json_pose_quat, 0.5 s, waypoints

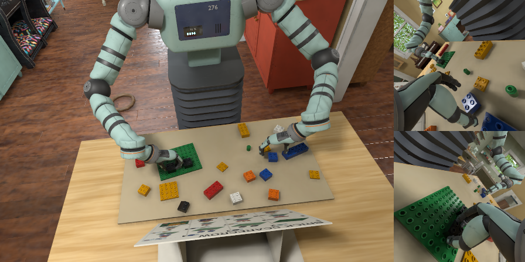R 426 -177 812, 2 2 -100, -23 97 1, 26, tips 13 18 104, 18 56 105, 4 56 105. L 427 201 832, 0 0 -100, 15 99 0, 68, tips 12 1 104, 17 -80 106, 3 -80 105. Base. Camera 965 -72 1594, -67 0 -75, 9 99 -8
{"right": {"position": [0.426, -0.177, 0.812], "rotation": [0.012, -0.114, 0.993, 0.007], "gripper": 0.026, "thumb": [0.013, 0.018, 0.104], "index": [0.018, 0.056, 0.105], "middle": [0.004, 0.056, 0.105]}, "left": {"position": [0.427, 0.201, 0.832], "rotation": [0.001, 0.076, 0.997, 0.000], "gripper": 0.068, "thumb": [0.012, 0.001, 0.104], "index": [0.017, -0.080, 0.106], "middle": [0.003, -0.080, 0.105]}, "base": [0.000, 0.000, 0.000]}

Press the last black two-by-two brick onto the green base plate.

{"right": {"position": [0.426, -0.178, 0.821], "rotation": [0.010, -0.109, 0.994, 0.006], "gripper": 0.031, "thumb": [0.013, 0.015, 0.104], "index": [0.017, 0.059, 0.105], "middle": [0.003, 0.059, 0.105]}, "left": {"position": [0.428, 0.201, 0.807], "rotation": [0.001, 0.080, 0.997, 0.000], "gripper": 0.029, "thumb": [0.013, -0.019, 0.104], "index": [0.017, -0.061, 0.106], "middle": [0.004, -0.058, 0.105]}}
